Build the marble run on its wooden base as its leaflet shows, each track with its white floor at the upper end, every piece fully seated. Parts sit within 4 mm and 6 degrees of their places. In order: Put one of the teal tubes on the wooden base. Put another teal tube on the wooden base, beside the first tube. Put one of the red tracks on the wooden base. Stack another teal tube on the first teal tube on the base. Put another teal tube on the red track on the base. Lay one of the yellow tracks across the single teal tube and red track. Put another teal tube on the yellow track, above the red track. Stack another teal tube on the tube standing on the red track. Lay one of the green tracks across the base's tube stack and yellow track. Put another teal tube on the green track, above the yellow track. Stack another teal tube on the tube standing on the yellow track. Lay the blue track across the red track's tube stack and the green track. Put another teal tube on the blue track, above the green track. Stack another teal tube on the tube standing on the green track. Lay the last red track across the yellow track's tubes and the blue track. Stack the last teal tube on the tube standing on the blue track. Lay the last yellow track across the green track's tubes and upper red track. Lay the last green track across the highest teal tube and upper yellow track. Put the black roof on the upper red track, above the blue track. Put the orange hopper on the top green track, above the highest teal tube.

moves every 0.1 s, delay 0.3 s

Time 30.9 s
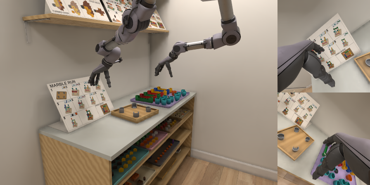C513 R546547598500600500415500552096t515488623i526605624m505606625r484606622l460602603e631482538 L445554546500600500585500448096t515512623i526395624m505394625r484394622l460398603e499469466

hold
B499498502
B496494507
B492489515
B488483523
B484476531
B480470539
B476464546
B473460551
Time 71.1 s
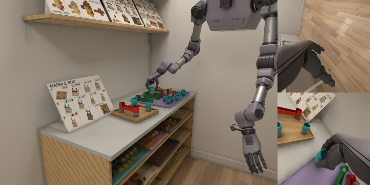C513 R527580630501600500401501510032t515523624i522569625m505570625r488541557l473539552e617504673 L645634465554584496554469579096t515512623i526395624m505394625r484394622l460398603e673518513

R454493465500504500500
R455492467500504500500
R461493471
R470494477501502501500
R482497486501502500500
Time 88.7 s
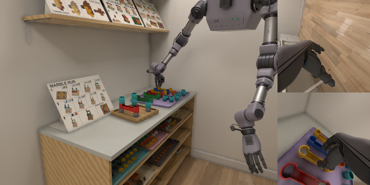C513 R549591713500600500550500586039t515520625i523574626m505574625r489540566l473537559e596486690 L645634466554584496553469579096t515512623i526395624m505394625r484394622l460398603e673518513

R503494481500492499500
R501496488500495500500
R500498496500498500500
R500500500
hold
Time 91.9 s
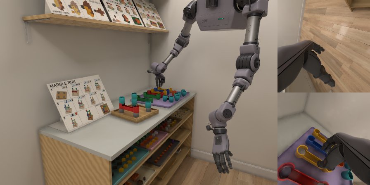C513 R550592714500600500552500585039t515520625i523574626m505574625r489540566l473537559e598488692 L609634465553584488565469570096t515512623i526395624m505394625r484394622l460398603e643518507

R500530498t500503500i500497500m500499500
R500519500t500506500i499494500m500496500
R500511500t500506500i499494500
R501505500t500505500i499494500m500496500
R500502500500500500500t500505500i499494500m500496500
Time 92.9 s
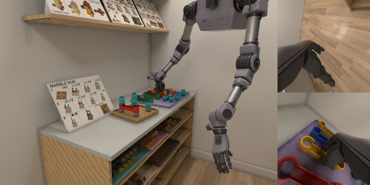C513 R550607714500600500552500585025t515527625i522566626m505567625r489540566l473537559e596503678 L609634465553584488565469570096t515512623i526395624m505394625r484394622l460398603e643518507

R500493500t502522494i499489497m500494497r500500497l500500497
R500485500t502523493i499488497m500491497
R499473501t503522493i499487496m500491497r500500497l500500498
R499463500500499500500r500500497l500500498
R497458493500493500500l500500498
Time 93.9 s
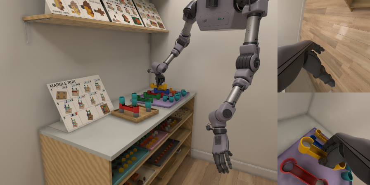C513 R549588711499600501544500590022t514528624i522564626m505565625r489540560l473537555e600486694 L609634465553584488565469570096t515512623i526395624m505394625r484394622l460398603e643518507

R490494462500466500500r500501498l500501498
R489495462500467501500
R489495462500466501500
R490495462500466501500
R490495463500466500500
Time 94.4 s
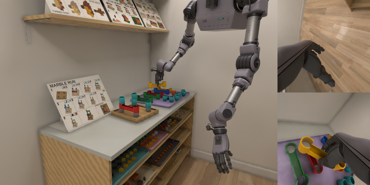C513 R544583692500600500489500599022t514528624i522564626m505565625r488541557l473539552e611489691 L609634465553584488565469570096t515512623i526395624m505394625r484394622l460398603e643518507

R490495463499467500500
R490495462499466500500
R490494461499466501500
R490494462500466501500
R489494463500466500500
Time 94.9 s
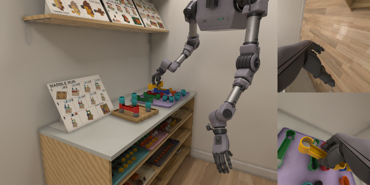C513 R539581673500600501436500577022t514528624i522564626m505565625r488542556l472539551e619492685 L609634465553584488565469570096t515512623i526395624m505394625r484394622l460398603e643518507

R489495463499467500500
R489495463499467500500
R490495462499466500500t504521494r500501500l500501500
R490494462499466500500
R489494462499466500500
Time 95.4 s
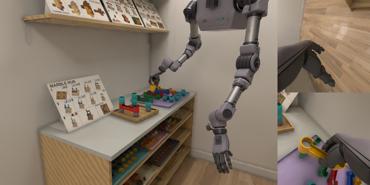C513 R534578654500600501404500528022t514528624i522564626m505565625r488542556l472539551e622494683 L609634465553584488565469570096t515512623i526395624m505394625r484394622l460398603e643518507

R489494462499467500500
R489494462499466500500
R489494461499466500500
R489494463499467500500
R488494461499466500500
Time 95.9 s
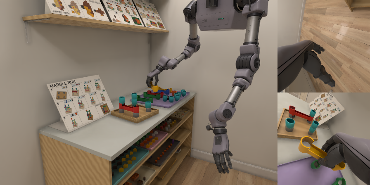C513 R529575635500600501405500470022t515528624i522564626m505565625r488543556l472540551e618498680 L609634465553584488565469570096t515512623i526395624m505394625r484394622l460398603e643518507

R489494462499466500500
R489493461499466499500
R489493461500466499500
R489494461500466499500
R489497461499466499500
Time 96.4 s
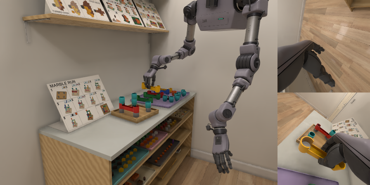C513 R524573616499600500438500422022t515528624i522564626m505565625r488543556l472540551e606505675 L609634465553584488565469570096t515512623i526395624m505394625r484394622l460398603e643518507

R489499461499466499500
R489503461500466499500
R489506461500466500500
R490507462500466500500
R490507462500466499500
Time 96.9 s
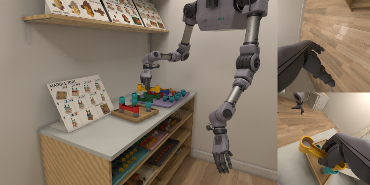C513 R518571597499600500492500400022t515528624i522564626m505565625r488543556l472540551e589515657 L609634465553584488565469570096t515512623i526395624m505394625r484394622l460398603e643518507

R489507461500467499500
R490507462500468500500
R492506468500472500500
R494505475500478500500
R496503485501486500500
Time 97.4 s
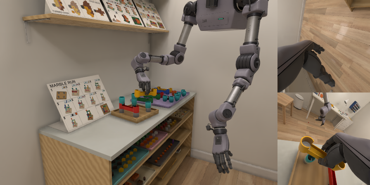C513 R513575578500600500550500413022t515528624i522564626m505565625r488543556l472540551e572518625 L609634465553584488565469570096t515512623i526395624m505394625r484394622l460398603e643518507

R498501492501492501500
R499501497
hold
hold
hold
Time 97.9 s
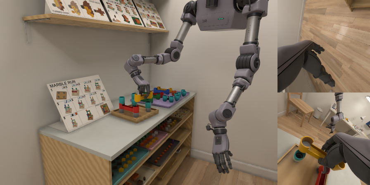C513 R510577566500600500576500435022t515528624i522564626m505565625r488543556l472540551e562512607 L609634464553584488565469570096t515512623i526395624m505394625r484394622l460398603e643518507

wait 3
R495509503501500497500
R491518506503500495500
R491517506
R496512503
R501510501
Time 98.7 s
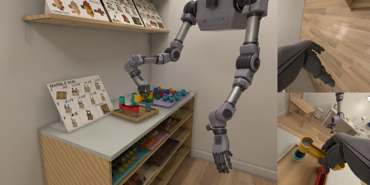C513 R510578566501600501577500436022t515528624i522564626m505565625r488543556l472540551e560511606 L609634465553584488565469570096t515512623i526395624m505394625r484394622l460398603e643518507

R501509500500500500500t502522493
R500507499
R499505500
R500503500
hold
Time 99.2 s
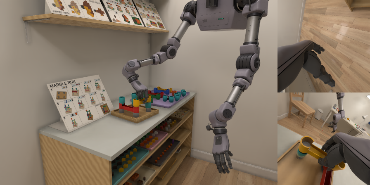C513 R508585568504600503576499436022t515528624i522564626m505565625r488543556l472540551e554507603 L609634465553584488565469570096t515512623i526395624m505394625r484394622l460398603e643518507

hold
R500501500t502518495i499489497m500493498
R500502500t501508498i500495499m500497499
Rt500499500i500501500m500501500
hold
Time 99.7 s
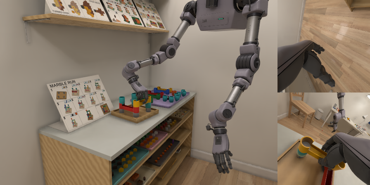C513 R508587568504600503576499436022t515528624i522564626m505565625r488543556l472540551e553506603 L609634465553584488565469570096t515512623i526395624m505394625r484394622l460398603e643518507

Rt500499500i500501500m500501500
Rm500501500
Rt500498500i500502500m500502500
Rt500494500i501507499m500506500r500499502l500499502
Rt500492500i501509499m500507500r500499505l500499504
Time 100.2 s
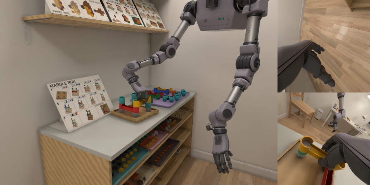C513 R508587568504600503576499436026t515526624i522566626m505567625r488543556l472540551e552506603 L609634465553584488565469570096t515512623i526395624m505394625r484394622l460398603e643518507

Rt500495500i501506500m500505500r500497507l501498505
Rt500499500r500498506l500498505
R500495500r500499505l500499504
R500489500i500499500l500500503
R501480503t500497500i500503500m500503500r500500502
R504471508500502500500t500495500i501505500m500506500
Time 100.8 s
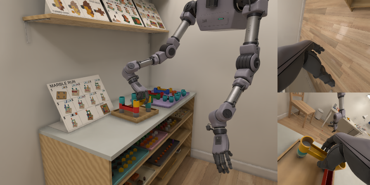C513 R508587568504600503576499436040t515519624i523574626m505574625r489540563l473538556e552506603 L609634465553584488565469570096t515512623i526395624m505394625r484394622l460398603e643518507

R511473522500504500500t500495500
R521482538499507500500
R528493550499509501500
R529499553499510501500
R529503553499511501500
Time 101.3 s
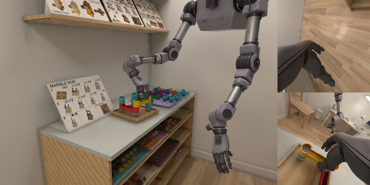C513 R509577571503600502575499434048t515516625i523578626m505579625r489540566l473538559e560512610 L608634464553584488565469570096t515512623i526395624m505394625r484394622l460398603e643518507

R529507551498510501500
R530510552499510501500
R529512551499510500500
R528513552500510500500
R528513552500510500500
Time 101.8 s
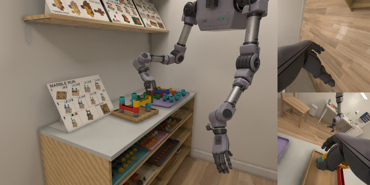C513 R523576597501600500563500422050t515514624i523579626m505580625r489540566l473538559e578517644 L608634464553584488565469570096t515512623i526395624m505394625r484394622l460398603e643518507

R527513550499510500500
R528513551499510499500
R528513551500510500500
R528513550500510500500
R528513550500510500500
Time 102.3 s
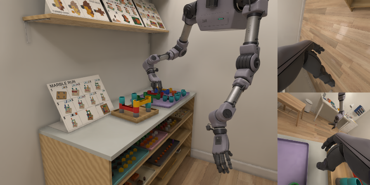C513 R538582622500600500548500412050t515514624i523579626m505580625r489540566l473538559e590504676 L609634464553584488565469570096t515512623i526395624m505394625r484394622l460398603e643518507

R527513551500510500500
R524511546500509500500
R521509537500507500500
R515507526500505500500
R509504517500503500500
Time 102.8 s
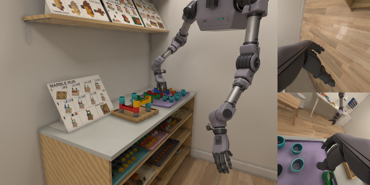C513 R552589648500600500531500405050t515514624i523579626m505580625r489540566l473538559e593484696 L609634465553584488565469570096t515512623i526395624m505394625r484394622l460398603e643518507

R505502509
hold
hold
hold
hold
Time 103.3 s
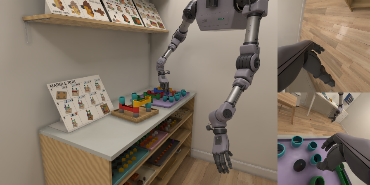C513 R559592661500600500523500403050t515514624i523579626m505580625r489540566l473538559e593477700 L609634465553584488565469570096t515512623i526395624m505394625r484394622l460398603e643518507

R500502499
R500513498
R500524496
R501527496500501500500
R501522498t500503500i500497500m500498500
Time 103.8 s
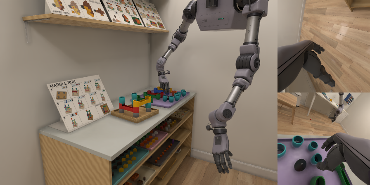C513 R559592661500600500524500403050t515514624i523579626m505580625r489540566l473538559e593477700 L609634465553584488565469570096t515512623i526395624m505394625r484394622l460398603e643518507

R500514500t500507500i499494500m500495500
R500509500m500495500
Rt500505500i499493500m500495500
Rt500504500i499493500m500495500
R500500500t500504500i499493500m500495500
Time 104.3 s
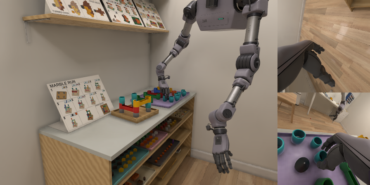C513 R559603660500600499523499403042t515519625i523575626m505576625r489540566l473538559e598490691 L609634465553584488565469570096t515512623i526395624m505394625r484394622l460398603e643518507

Rt500499500i500498499m500495500
Rt501505499i500495499m500498499
Rt501513497i499492498m500496498r500500498l500500498
R500499500t502521495i499490498m500494498r500500497
R500493500m500493498l500500497
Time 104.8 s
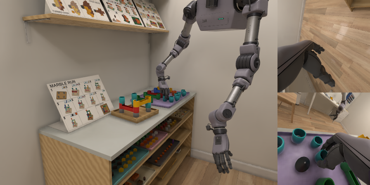C513 R559604660500600500523500403035t515520625i522569626m505570626r489540566l473538559e598491690 L609634465553584488565469570096t515512623i526395624m505394625r484394622l460398603e643518507

R500486500i499489498r500500497
R499475501i499488497m500492498r500500497l500500498
R499466500l500500498
R495459495r500500497l500500498
R490458485500501500500t502521495m500491497l500501498
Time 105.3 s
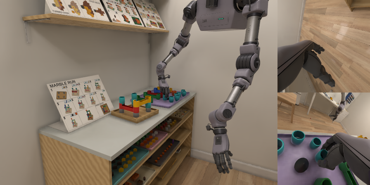C513 R559600660500600500523500403033t515522624i522569626m505571625r489540562l473538556e598488693 L609634464553584488565469570096t515512623i526395624m505394625r484394622l460398603e643518507

R483466470500502500500r500501497l500501498
R477479459499503499500l500501498
R474487452499503500500l500501498
R472489452500503500500r500501499
R473489454500504500500
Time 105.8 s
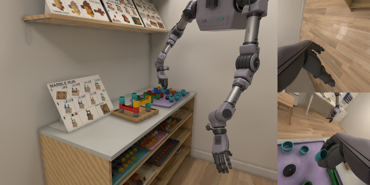C513 R554581652500600501521501402032t514522624i522568626m505570625r488541558l473539553e587469703 L608634465553584488565469570096t515512623i526395624m505394625r484394622l460398603e643518507

R472489453500504500500
R472489453500503501500r500501499l500501499
R472489453500503501500
R472489453499503500500
R473489453500504500500
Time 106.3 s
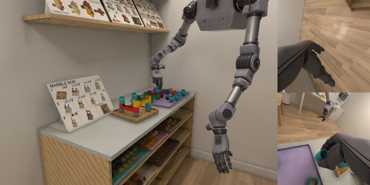C513 R540576628501600500515500401032t514522624i522568626m505570625r488542556l472540551e591486694 L609634465553584488565469570096t515512623i526395624m505394625r484394622l460398603e643518507

R473488453500504500500
R473488452500503501500
R472489453500503501500
R472490453500503500500
R472491453500503500500
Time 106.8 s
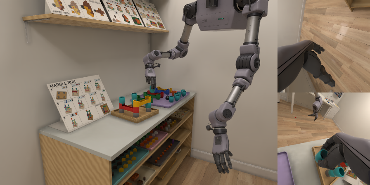C513 R526570604501600500509500400032t514522624i522568626m505570625r488543556l472540550e590508671 L609634464553584488565469570096t515512623i526395624m505394625r484394622l460398603e643518507

R472493452500503500500
R473496453500504500500
R473497453500504501500
R472496453500503501500
R473496454500503501500
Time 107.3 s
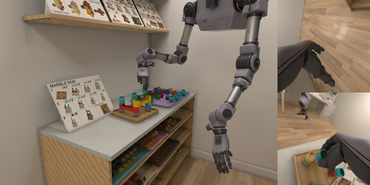C513 R512566580501600500504500400032t514522624i522568626m505570625r488543556l472540550e582519639 L609634464553584488565469570096t515512623i526395624m505394625r484394622l460398603e643518507

R477497460501503501500
R482498468
R489499481500501500500
R493499490
R497500496
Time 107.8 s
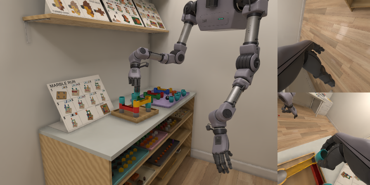C513 R499564557500600500498500400032t514522624i522568626m505570625r488543556l472540550e571517613 L608634464553584488565469570096t515512623i526395624m505394625r484394622l460398603e643518507

R499500498500501501500
hold
hold
hold
hold
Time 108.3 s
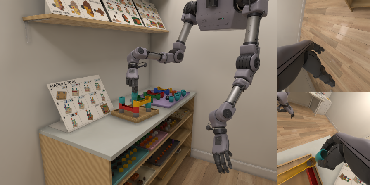C513 R496564553500600500497500400032t514522624i522568626m505570625r488543556l472540550e568515607 L609634465553584488565469570096t515512623i526395624m505394625r484394622l460398603e643518507

hold
R504509505500500499500
R507517509499500498500
R506518509
R502513504
R500510500
R500509499
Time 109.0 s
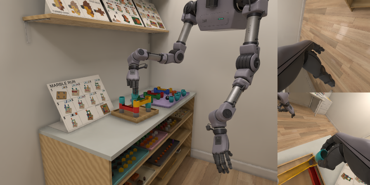C513 R497567555501600500497500400032t514522624i522568626m505570625r488543556l472540550e569515609 L608634464553584488565469570096t515512623i526395624m505394625r484394622l460398603e643518507

R500507500
R500505500
hold
hold
hold
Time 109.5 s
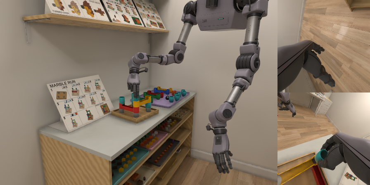C513 R498573556502600499497499400032t514522624i522568626m505570625r488543556l472540550e569515610 L609634465553584488565469570096t515512623i526395624m505394625r484394622l460398603e643518507

R500501500t502511498i500494499m500495499
R500502500t499500500i500499500m500499500
Rt500499500i500501500m500501500
hold
Rt500500499i500501500m500501500
Ri500501500m500502500
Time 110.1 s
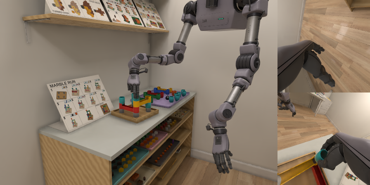C513 R498574556502600499497499400034t514521624i522569626m505571625r488543556l472540550e569515610 L609634465553584488565469570096t515512623i526395624m505394625r484394622l460398603e643518507

Rt500496500i501505500m500505500r500500501
Rt501492500i501511499m500508500r500498505l500499504
Rt501493501i501509500r500499505l500499505
Rt501497501i500505500m500503500r500499505l500499504
R500499500r500499505l500499504
R500494500t500502500r500499505l500499504
R500486501l500499504
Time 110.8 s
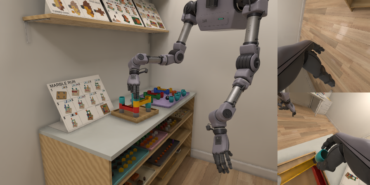C513 R498574556502600499497499400051t515514624i523579626m505579625r488541560l472540554e569515610 L609634465553584488565469570096t515512623i526395624m505394625r484394622l460398603e643518507

R502476504500502500500l500499502
R507471509500505500500
R517481522501514500500
R527497535501522500500
R534508544500526500500
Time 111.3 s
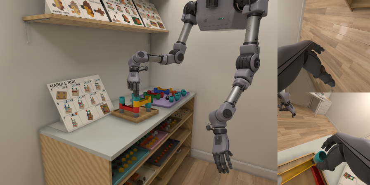C513 R498569556501600499496499400050t515515625i523580626m505580625r489540566l473538559e570516611 L609634464553584488565469570096t515512623i526395624m505394625r484394622l460398603e643518507

R535512545500527500500
R533514543501527500500
R532514543501527500500
R533515544501527500500
R533515544500527500500
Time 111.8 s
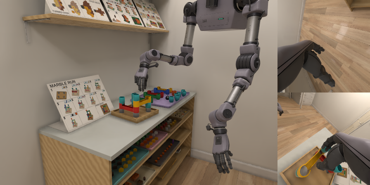C513 R511566573501600499461500408050t515515625i523580626m505580625r489540566l473538559e592521626 L609634465553584488565469570096t515512623i526395624m505394625r484394622l460398603e643518507

R533515542500527500500
R533514542501527500500
R533514543501527500500
R533514543501526501500
R534515544501526500500
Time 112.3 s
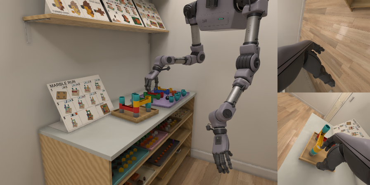C513 R528573595501600499423500436050t515515625i523580626m505580625r489540566l473538559e619517641 L609634465553584488565469570096t515512623i526395624m505394625r484394622l460398603e643518507

R534515543500527500500
R532515542500527500500
R533515543501527500500
R533515543501526500500
R533515542501527500500
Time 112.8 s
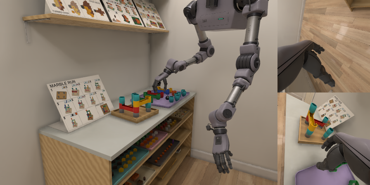C513 R544580617501600499403500478050t515515625i523580626m505580625r489540566l473538559e639506651 L609634465553584488565469570096t515512623i526395624m505394625r484394622l460398603e643518507

R533515542500527500500
R531514541500526500500
R527512536500523500500
R521509529500519500500
R514506518500512500500
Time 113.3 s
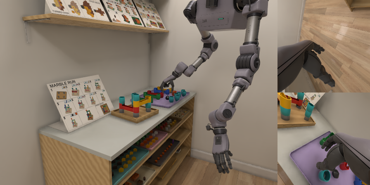C513 R563588640501600500404501529050t515515625i523580626m505580625r489540566l473538559e649494661 L609634464553584488565469570096t515512623i526395624m505394625r484394622l460398603e643518507

R509504512501507500500
R504502505501504500500
hold
R500500500
hold
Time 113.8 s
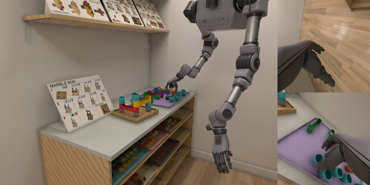C513 R571591652500600500414500551050t515515625i523580626m505580625r489540566l473538559e650491664 L609634465553584488565469570096t515512623i526395624m505394625r484394622l460398603e643518507

hold
hold
R498513502
R498525504
R498528503
